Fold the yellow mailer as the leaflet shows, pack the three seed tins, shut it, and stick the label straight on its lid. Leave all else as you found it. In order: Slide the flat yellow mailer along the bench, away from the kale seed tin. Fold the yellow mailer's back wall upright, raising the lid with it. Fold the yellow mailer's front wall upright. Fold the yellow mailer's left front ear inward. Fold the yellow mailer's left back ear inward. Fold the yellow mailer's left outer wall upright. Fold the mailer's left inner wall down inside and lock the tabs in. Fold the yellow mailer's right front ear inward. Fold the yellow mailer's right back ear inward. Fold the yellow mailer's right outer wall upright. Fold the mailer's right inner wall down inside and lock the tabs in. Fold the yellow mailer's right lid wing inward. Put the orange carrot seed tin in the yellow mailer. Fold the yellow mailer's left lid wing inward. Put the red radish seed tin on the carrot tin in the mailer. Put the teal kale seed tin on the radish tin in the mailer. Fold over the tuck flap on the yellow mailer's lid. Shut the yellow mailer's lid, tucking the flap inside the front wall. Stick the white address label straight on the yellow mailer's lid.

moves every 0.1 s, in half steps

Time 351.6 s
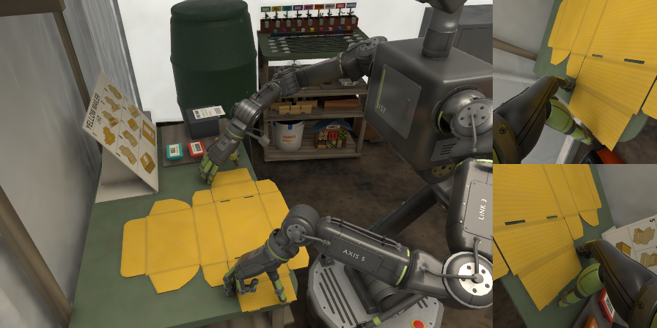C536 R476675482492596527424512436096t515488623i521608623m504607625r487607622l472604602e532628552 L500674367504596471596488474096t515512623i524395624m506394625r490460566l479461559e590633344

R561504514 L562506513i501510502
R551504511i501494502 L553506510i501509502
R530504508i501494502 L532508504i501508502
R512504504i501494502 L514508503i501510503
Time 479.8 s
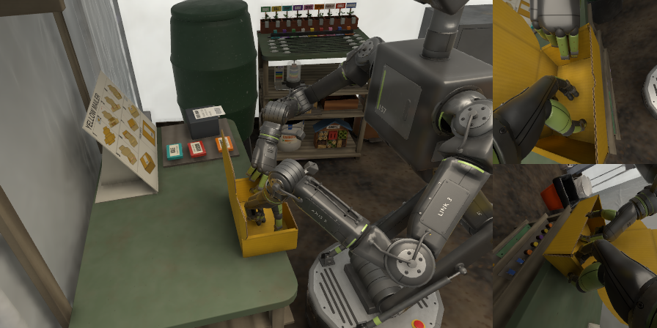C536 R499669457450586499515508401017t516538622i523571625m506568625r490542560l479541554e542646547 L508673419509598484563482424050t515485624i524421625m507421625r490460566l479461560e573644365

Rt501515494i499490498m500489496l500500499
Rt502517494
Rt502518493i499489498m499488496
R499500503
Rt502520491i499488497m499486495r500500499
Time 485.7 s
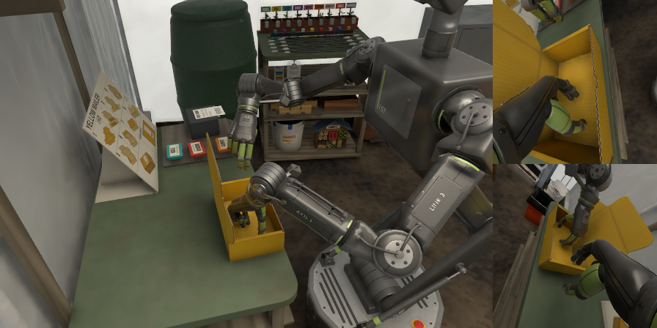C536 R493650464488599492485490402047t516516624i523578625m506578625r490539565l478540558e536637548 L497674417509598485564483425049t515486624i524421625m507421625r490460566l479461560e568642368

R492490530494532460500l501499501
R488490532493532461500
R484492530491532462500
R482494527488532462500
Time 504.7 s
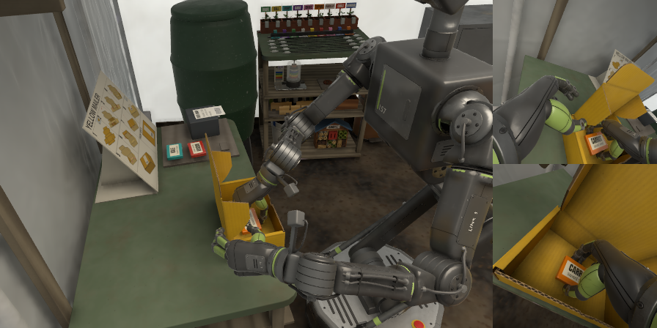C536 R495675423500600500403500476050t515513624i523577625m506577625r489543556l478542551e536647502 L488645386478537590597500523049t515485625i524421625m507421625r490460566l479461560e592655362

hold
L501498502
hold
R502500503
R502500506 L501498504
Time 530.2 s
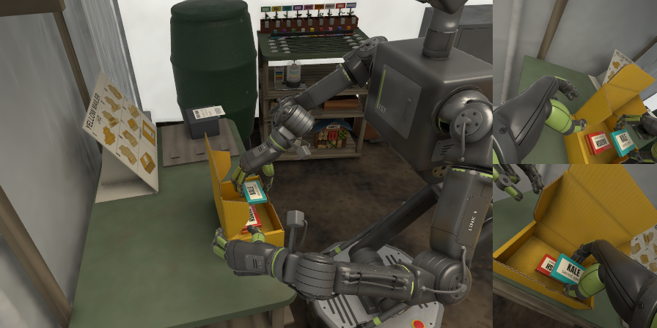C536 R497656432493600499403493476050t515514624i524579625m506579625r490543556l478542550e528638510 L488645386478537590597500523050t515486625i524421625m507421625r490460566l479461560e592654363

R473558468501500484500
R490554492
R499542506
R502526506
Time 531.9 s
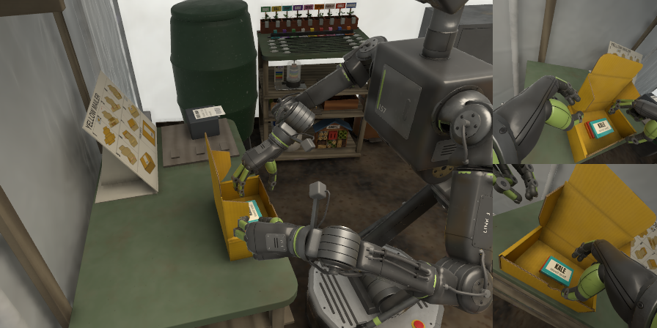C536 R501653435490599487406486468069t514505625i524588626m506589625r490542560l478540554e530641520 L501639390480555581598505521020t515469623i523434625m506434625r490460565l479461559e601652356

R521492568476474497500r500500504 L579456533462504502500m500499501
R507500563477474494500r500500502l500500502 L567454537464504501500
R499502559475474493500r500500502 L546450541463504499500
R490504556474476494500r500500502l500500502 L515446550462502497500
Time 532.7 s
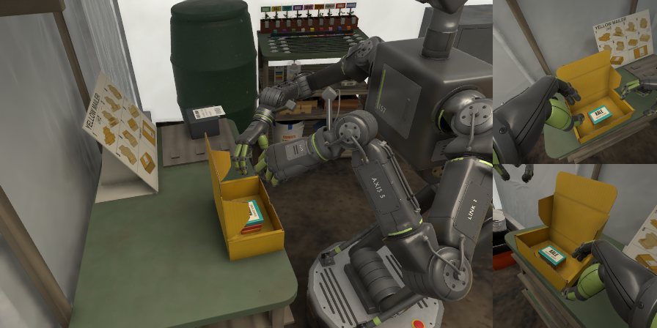C536 R500654459510586451422476442068t515505625i524588626m506589625r490540566l479539559e548636564 L509619410483590539598511516026t515474625i524433626m506433626r490460566l478461560e575631352

R480526545477478494500 L458434573462494497500e377390554
R489536522486486497500 L450438571463496496500e399366551
R498544501494496499500 L436446566465496492500e419358556
R505540494 L420462553474494487500e438374565
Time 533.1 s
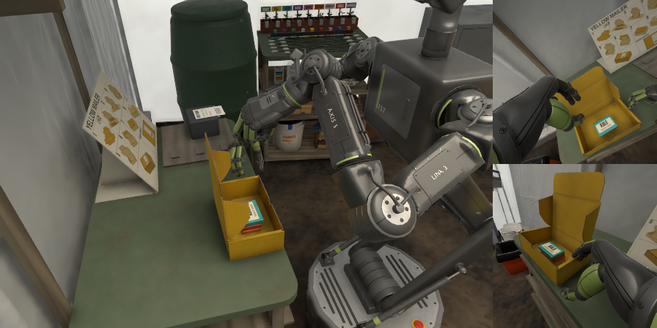C536 R497662465518580442428471437068t515505625i524588626m506589625r490540566l479539560e551635568 L497606424487598512598511516026t515474625i524433626m506433626r490460566l478461560e552605364

R505530497e505510497 L406474540481492484500e452408575
R505520497e501504497 L401490529490492482500e459440582
Ri497497500e498502497 L399504523495492482500e470446579
R504516495i496495500 L423526512497494485500e481470560
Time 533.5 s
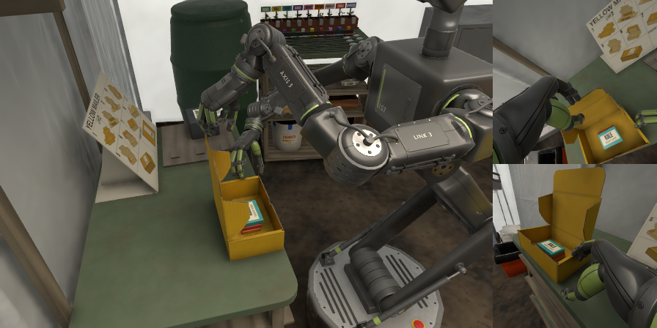C536 R497664465516579440428468438070t515505625i527592625m506589625r490540566l479539560e552636568 L477604432501600501598499522026t515474625i524433626m506433626r490460566l478461560e543587381

Ri496495500 L455542505500498493500e488500532
R505514497i495494501 L481552501
Ri495493501 L496550498502500499500
Ri494493501 L502530499
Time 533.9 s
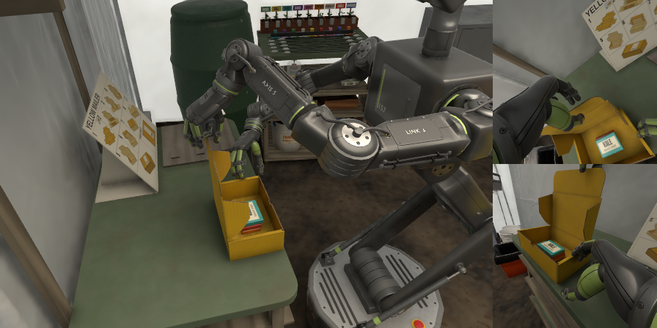C536 R497664465516579440428468439070t515505625i526591625m506589625r490540566l479539560e552636568 L471614432505600501597495523026t515474625i524433626m506433626r490460566l478461560e542590385

Ri494493501
Ri494492501 L502500499501500502500
hold
Ri494491500
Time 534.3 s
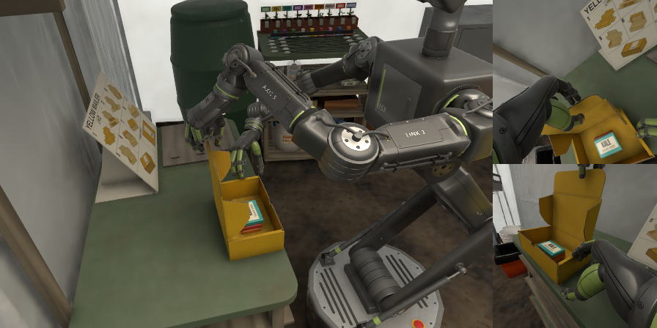C536 R497664464516578440428468438070t515505625i525591625m506589625r490540566l479539560e552636568 L471615433505600501597495524026t515474625i524433626m506433626r490460566l478461560e542591384

hold
Ri495490500
Ri495490500 L499498496
hold
Ri495490500 L499498496
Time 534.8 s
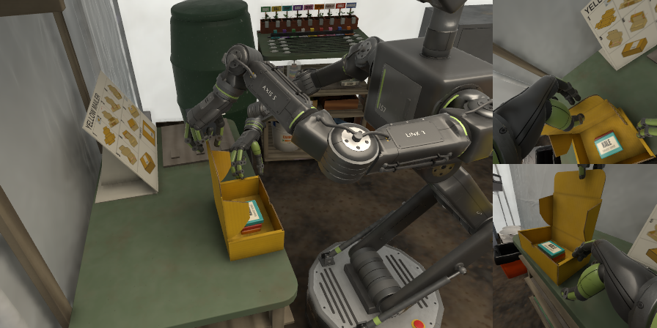C536 R497664464516578440428467438069t515505625i524590625m506589625r490540566l479539560e552636568 L471615432505600501597495524026t515474625i524433626m506433626r490460566l478461560e542591384

Ri495490500
Ri495489500
hold
Lt500493500i500506500m500505500
R504520499
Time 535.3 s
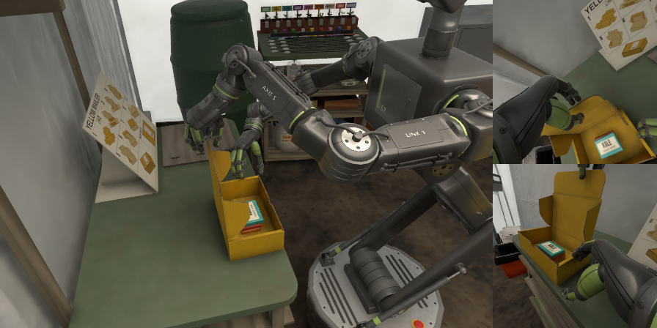C536 R497664464516578440428467439069t515505625i524589625m506589625r490540566l479539560e552636568 L471615432505600501597495524020t515471625i524436626m506435626r490460566l478461560e542591384

Ri495489500 Lt500493500i500507500m500506500
Lt500494500i500507500m500506500
Ri495488500 Lt500495500i500507500m500506500
Lt500494500i500507500m500506500
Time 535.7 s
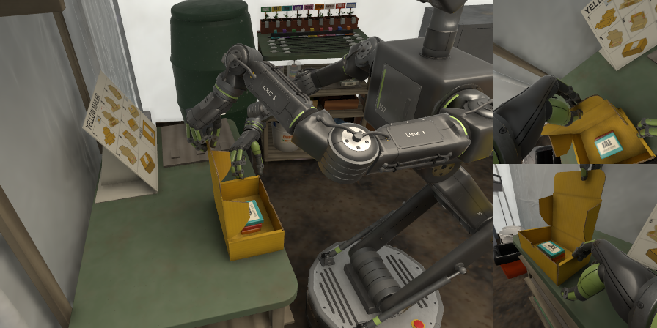C536 R497664464516578440428467439069t515505625i524589625m506589625r490540566l479539560e552636567 L471615432505600501597495524005t515463625i524444626m506443626r490460566l478461560e542591384

Lt500494499i500507499m500506499
L502500499499500503500t500494499m500506499
L502500499497500507500t501489496i498507498m500504498r500500499l501500499
Ri494487500 L503500498496500512500t503477490i496511495m499508495r500500497l501500497
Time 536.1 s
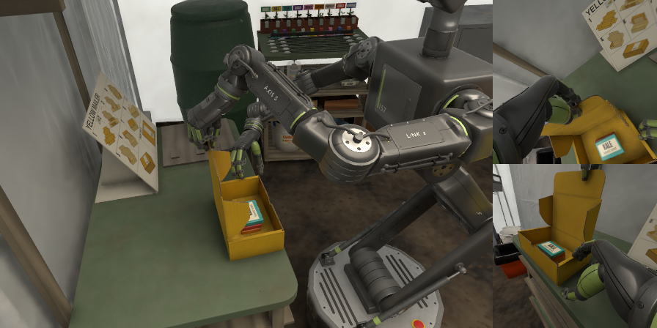C536 R497664464516578440428467439069t515505625i524589625m506589625r490540566l479539560e552636567 L471615432501600500597499524000t515461625i524447626m506447625r490460565l479461559e542591383

L507502500496500519500t504468484i495516492m499513492
L510502500495500528500t504470485r500500497l501500497
L510502500493500532500i495517492r500500497l501500498
L511504502492500535500r500500497l500500498
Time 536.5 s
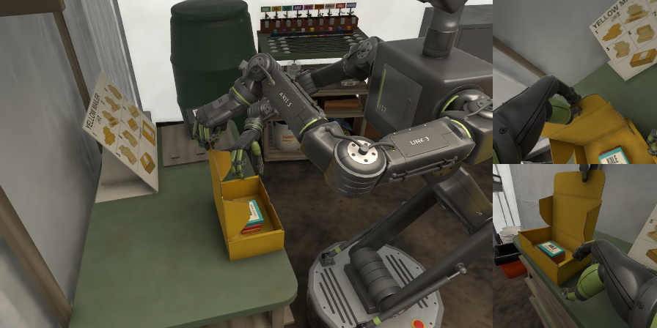C536 R497663464516578440428467439069t515505625i523589625m506589625r490540566l479539560e552636567 L472615432480598495595521524000t516459624i528448625m509447625r490460561l479461555e544595378

L511506502492500535500i493516493r500500497l500500498
Ri496487500 L509508503491500536500
L509510503491500536500t502470485r500499497l500499498e509514482
Ri496486500 L512510504492500535500
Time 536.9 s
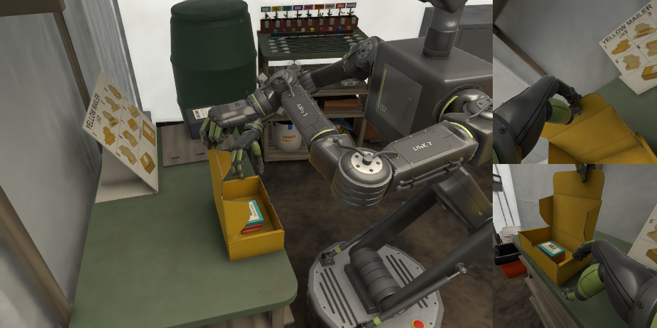C536 R497663464516578440428467439069t515505625i523589625m506589625r490540566l479539560e552636567 L474616432455588488586547522000t517459624i529447626m509447625r491459558l479460553e546598374

L511512505492502535500
L509516503491502536500t503471486i491518492m496514492r499499499l500499499
L511518502491500536500
L511522502490500534500
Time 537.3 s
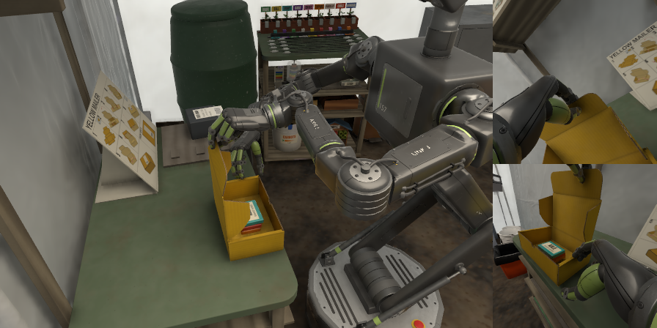C536 R497663464516578440428467439069t515505625i523590625m506589625r490540566l479539560e552636567 L476617434433572483570569517000t513458623i519445626m505446626r490458557l478459552e547603372

R503522501i496485500 L510526498491500536500t507473487i498521491r500499499l500499499e505524497
L509532496492498535500
Ri496485500 L508536497492498535500
L507538500490500534500
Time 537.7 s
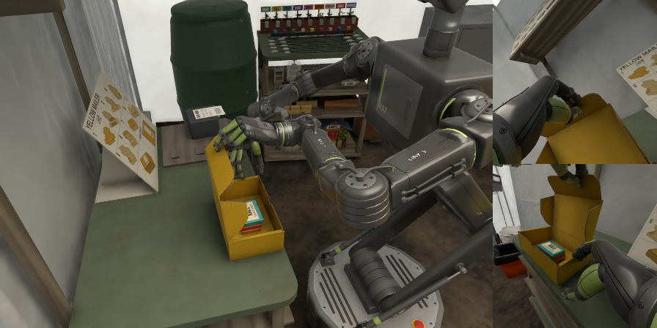C536 R497663464515578440428467439069t515505625i523589625m506589625r490540566l479539560e552637567 L479620434416550479549586513000t516458624i527446626m505446626r490458556l478458551e548609372

Ri497485500 L503540501490500534500t503473487i493519491m500516491r500499500
Ri497485500 L500540500491500533500e500530517
L497540499491500533500e499530520
L496540498490498534500
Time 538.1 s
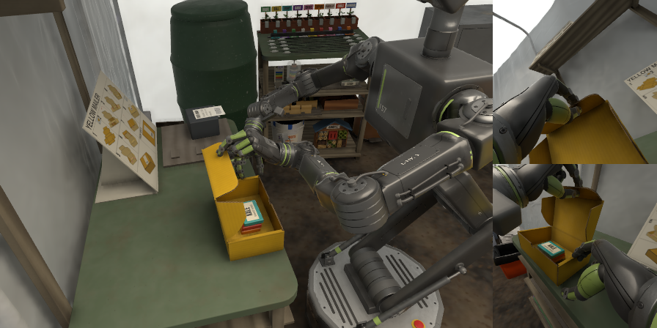C536 R496663464515578440428467439069t515505625i524589626m506589625r490540566l479539560e552637567 L479625434406525477524597506000t515458624i520446626m509446625r490457556l478458551e548615375

Ri496485500 L495540496491498533500e508550522
L492540496491500533500e514558520
L492538496493500529500e515554521
Ri496484499 L493530497495498521500e511540519
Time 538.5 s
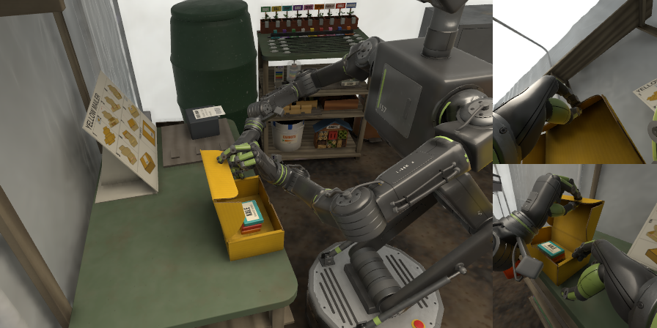C536 R496663464515578440428467439068t515505625i524589626m506589625r490540566l479539560e552637567 L479631434403500476500600500000t515459624i520447626m509446625r490457556l478458551e550626379

L495520496496498512500e508526512
L496514498
hold
hold
hold
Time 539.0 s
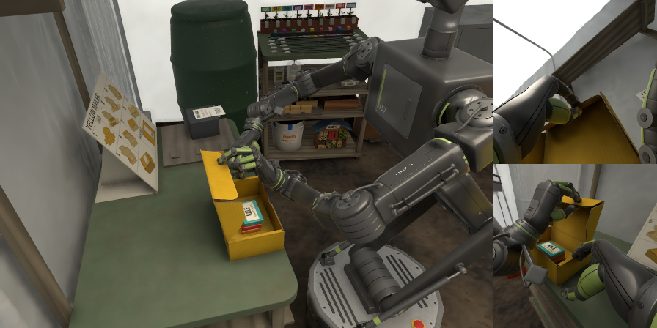C536 R496663464515578440428467439068t515505625i524588625m506589625r490540566l479539560e552637567 L479632434403495476495600499000t515459624i520447626m509446625r490457556l478458551e551629381

Ri495485499 L499504498498500494500t502483493i500511495m497509495
L502502499500500490500t500498500i500501500m500501500e508508490
L507498500502498489500t500502500i499498500m501498500
L516494501504498485500t500504500i499497500m501496500e511508485
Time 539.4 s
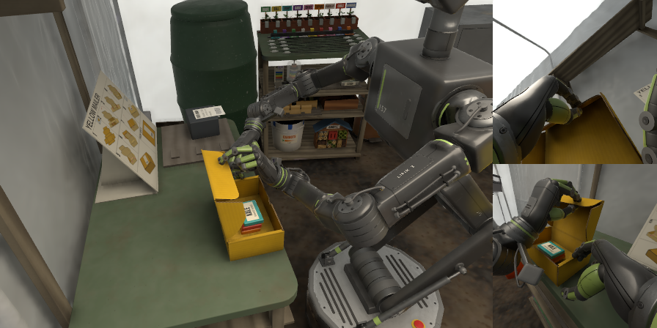C536 R496663464515578440428467439068t515505625i524588625m506589625r490540566l479539560e552637567 L480632434403500476500600500001t515461625i520445626m508445626r490457556l478458551e552630379

L529480504506498474500t500509499i499491499m500492499r500501502l500501501e513502476
L541470506507500464500t500520499i500479498m501482499r500503503l501502503e508490473
L535458505509500457500t500517500i502482499m499486500r500502506l501502506e500478476
L521448502510500454500i502489500m499491500r500501505e493470483
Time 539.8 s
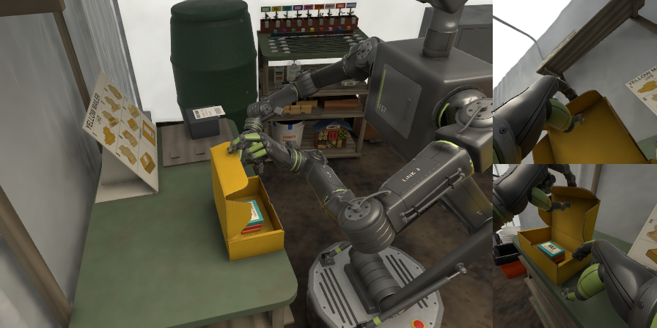C536 R496663464515578440428467439068t515505625i524588625m506589625r490540566l479539560e552637567 L487627436406525477525597506035t515477624i521428625m508427625r490460560l479460554e554628374

Ri496485500 L507442500509502453500i502498500r500501504e489464488
L502442499510504452500i502501500m499500500r500501503l500500502e485460493
L497444499511504453500m499500500r500500502l500500502e483458500
L493446497510504454500r500500502e481458508
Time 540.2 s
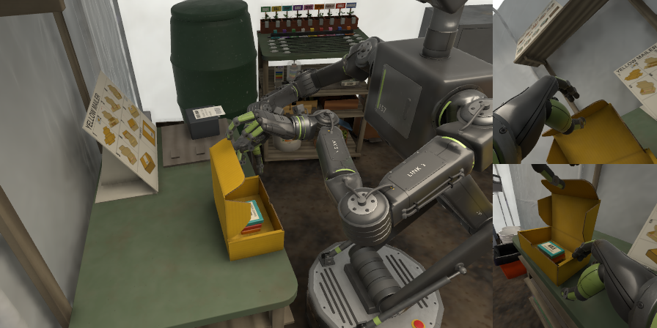C536 R496663464515578440428467439068t515505625i524588625m506589625r490540566l479539560e552637567 L489616436421558482557581512041t514481624i524425625m507426625r490460564l479461558e551619373

L488454496509502453500l500500501e479458512
L485464496510502452500r500500501e479450512
L481474496510502452500e482452513
L477484494510502452500e485466517
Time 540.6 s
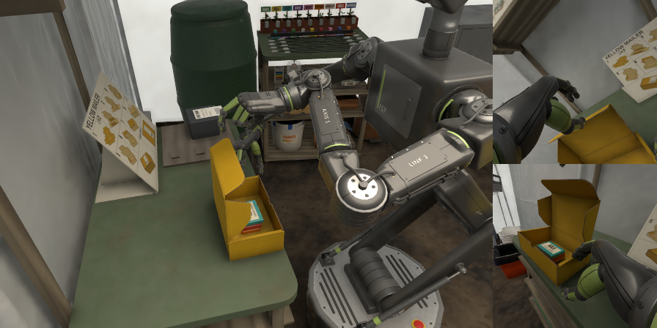C536 R496663464515578440428467439068t515505625i524588625m506589625r490540566l479539560e552637567 L487608436446584488582555516041t514481624i524426625m507426625r490460566l478461559e546609375

L473496492510502452500e486472522
L470506492509502453500e486464519
L467510491509500453500e489452512
L467510491509500453500e491440511
